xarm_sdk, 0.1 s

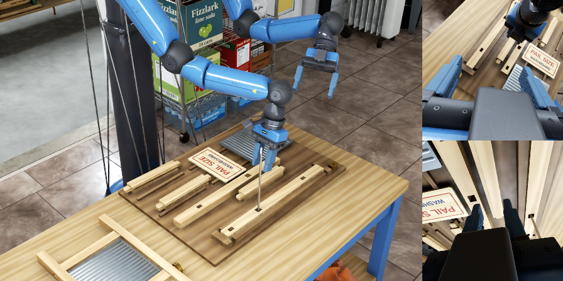R 585 -126 92, -3 -25 -97, 99 -10 0, 34. L 606 85 256, 23 -72 -65, -94 -34 4, 94. Base. Camera 1328 -1192 1055, -55 62 -56, 75 66 -1
right.set_servo_cartesian([584.6, -126.1, 92.0, -180.0, 14.7, 84.1])
right.set_gripper_position(312)
left.set_servo_cartesian([606.0, 85.2, 256.3, 176.2, -49.3, -67.5])
left.set_gripper_position(850)
base.move(0.0, 0.0, 0.0)

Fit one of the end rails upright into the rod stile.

right.set_servo_cartesian([586.0, -126.8, 90.2, -179.9, 14.8, 85.1])
left.set_servo_cartesian([610.4, 69.1, 260.4, 178.9, -52.4, -73.6])
base.move(0.0, 0.1, 0.0)
